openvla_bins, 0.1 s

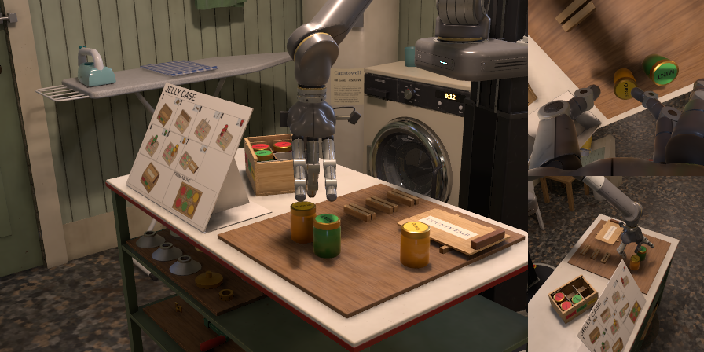R 98 11 1406, 0 95 31, 3 31 -95, 53, tips 0 -39 176, 30 125 157, 0 37 178, -30 124 157. Base. Camera 610, -4 -94 -33

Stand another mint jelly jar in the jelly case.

132 135 113 129 132 129 89 128 128 128 128 128 128 128 128 128 128 128 128 128 128 128
